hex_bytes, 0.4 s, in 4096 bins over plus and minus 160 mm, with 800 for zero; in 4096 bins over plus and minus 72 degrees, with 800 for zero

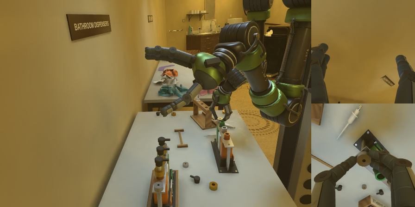R 297 500 996, 0 100 0, 71 0 -71, 23, tips 0 -21 145, 12 19 146, -12 19 147. L -1 132 468, -98 8 -19, 19 73 -66, 126, tips 0 75 145, 12 -74 147, -12 -74 147. Base. Camera 653, -2 37 93, 100 7 0

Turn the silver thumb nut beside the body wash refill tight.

7F58037F97FB8032CEC2D8007EE7FE8008228038008238028037FA7FC800800800000800800800800800800800800800800800800
